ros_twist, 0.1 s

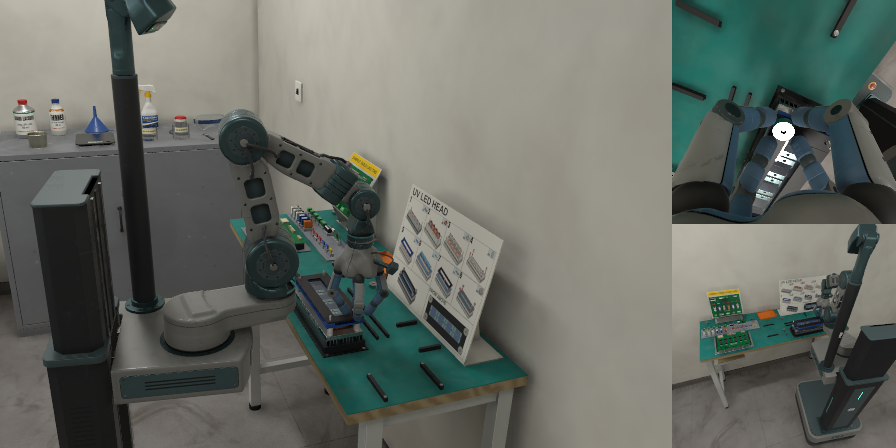R 419 36 101, 0 0 -100, -98 20 0, 31, tips 0 -25 158, 25 0 157, 0 25 157, -25 0 158. Base. Camera 92 -1200 792, 20 91 -36, 98 -20 3

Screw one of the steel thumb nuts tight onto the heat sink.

twist: {linear: {x: 0.010, y: 0.005, z: 0.000}, angular: {x: 0.00, y: 0.00, z: 0.28}}
gripper: {position: 0.032}
thumb: {thumb_x: 0.000, thumb_y: 0.000, thumb_z: 0.000}
index: {index_x: 0.000, index_y: 0.000, index_z: 0.000}
middle: {middle_x: 0.000, middle_y: 0.000, middle_z: 0.000}
ring: {ring_x: 0.000, ring_y: 0.000, ring_z: 0.000}
cmd_vel: {linear: {x: 0.000, y: 0.000}, angular: {z: 0.00}}
